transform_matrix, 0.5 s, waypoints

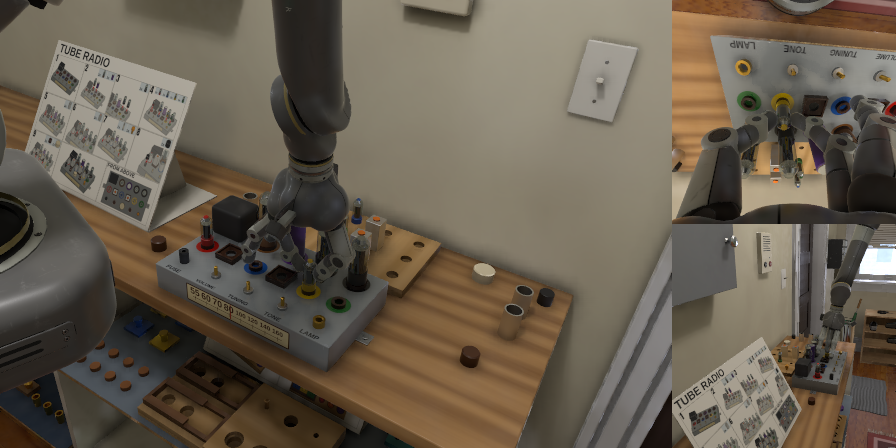R 494 82 104, 12 10 -99, -36 93 5, 15, tips 0 -21 175, 30 94 176, 0 18 178, -30 94 176. Base. Camera 53 -463 610, 57 63 -52, 77 -63 7
matrix: -0.926 -0.359 0.117 0.494 -0.349 0.932 0.096 0.082 -0.144 0.048 -0.988 0.104; gripper: 0.015; thumb: 0.000 -0.021 0.175; index: 0.030 0.094 0.176; middle: 0.000 0.018 0.178; ring: -0.030 0.094 0.176
base: 0.000 0.000 0.000

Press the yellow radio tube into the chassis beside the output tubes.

matrix: -0.926 -0.358 0.118 0.494 -0.349 0.932 0.095 0.082 -0.144 0.047 -0.988 0.112; gripper: 0.030; thumb: 0.000 -0.029 0.176; index: 0.030 0.113 0.166; middle: 0.000 0.025 0.178; ring: -0.030 0.113 0.166
